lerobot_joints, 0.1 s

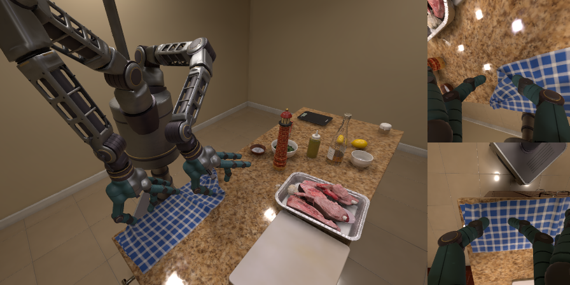R joints 109 29 33 135 -79 17 -51, 112 -587 984, 2 7 -100, 70 72 6, 51, tips 0 -41 232, 37 164 206, 0 38 235, -37 164 206. L joints -38 93 43 77 -89 79 141, 434 -455 1005, 35 18 -92, -80 -44 -40, 71, tips 0 51 232, 37 -164 207, 0 -48 235, -37 -164 207. Torso joints 323. Camera 466 -1155 1679, -4 84 -53, 100 1 -6
{"right_j1.pos": 109.3, "right_j2.pos": 28.9, "right_j3.pos": 33.0, "right_j4.pos": 134.8, "right_j5.pos": -79.4, "right_j6.pos": 16.8, "right_j7.pos": -51.4, "right_grip.pos": 25, "right_thumb_x.pos": 0.0, "right_thumb_y.pos": -40.5, "right_thumb_z.pos": 231.9, "right_index_x.pos": 36.8, "right_index_y.pos": 164.3, "right_index_z.pos": 206.3, "right_middle_x.pos": 0.0, "right_middle_y.pos": 38.3, "right_middle_z.pos": 234.9, "right_ring_x.pos": -36.8, "right_ring_y.pos": 164.2, "right_ring_z.pos": 206.3, "left_j1.pos": -38.1, "left_j2.pos": 93.0, "left_j3.pos": 42.7, "left_j4.pos": 76.9, "left_j5.pos": -88.9, "left_j6.pos": 79.3, "left_j7.pos": 141.5, "left_grip.pos": 35, "left_thumb_x.pos": 0.0, "left_thumb_y.pos": 51.1, "left_thumb_z.pos": 231.9, "left_index_x.pos": 36.8, "left_index_y.pos": -164.4, "left_index_z.pos": 206.6, "left_middle_x.pos": 0.0, "left_middle_y.pos": -48.0, "left_middle_z.pos": 234.7, "left_ring_x.pos": -36.8, "left_ring_y.pos": -164.3, "left_ring_z.pos": 206.6, "t1.pos": 323.2}

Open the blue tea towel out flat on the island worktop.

{"right_j1.pos": 109.9, "right_j2.pos": 28.8, "right_j3.pos": 29.8, "right_j4.pos": 133.2, "right_j5.pos": -84.3, "right_j6.pos": 15.0, "right_j7.pos": -49.4, "right_grip.pos": 25, "right_thumb_x.pos": 0.0, "right_thumb_y.pos": -41.3, "right_thumb_z.pos": 231.6, "right_index_x.pos": 36.9, "right_index_y.pos": 163.8, "right_index_z.pos": 206.7, "right_middle_x.pos": 0.0, "right_middle_y.pos": 38.2, "right_middle_z.pos": 235.0, "right_ring_x.pos": -36.9, "right_ring_y.pos": 164.8, "right_ring_z.pos": 205.9, "left_j1.pos": -40.0, "left_j2.pos": 93.4, "left_j3.pos": 42.0, "left_j4.pos": 77.4, "left_j5.pos": -89.4, "left_j6.pos": 79.8, "left_j7.pos": 141.6, "left_grip.pos": 35, "left_thumb_x.pos": 0.0, "left_thumb_y.pos": 51.4, "left_thumb_z.pos": 231.6, "left_index_x.pos": 36.9, "left_index_y.pos": -164.3, "left_index_z.pos": 206.7, "left_middle_x.pos": 0.0, "left_middle_y.pos": -47.8, "left_middle_z.pos": 234.7, "left_ring_x.pos": -36.9, "left_ring_y.pos": -164.0, "left_ring_z.pos": 207.0, "t1.pos": 323.5}
